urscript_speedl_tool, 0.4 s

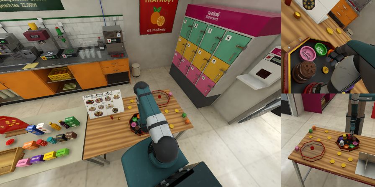R -7 966 413, 0 100 1, -30 -1 95, 63, tips 15 8 124, 21 86 126, 4 85 125. Base. Head -25 48. Camera 1066, 0 74 67, 100 0 0

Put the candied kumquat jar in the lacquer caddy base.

speedl(in_tool([-0.210, -0.030, -0.005, 0.00, 0.01, 0.65]), a=5)
rq_move(88)
set_thumb([0.000, 0.000, 0.000])
set_index([0.000, 0.000, 0.000])
set_middle([0.000, 0.000, 0.000])
set_base([0.000, 0.000, 0.000])
set_head([0.00, 0.00])
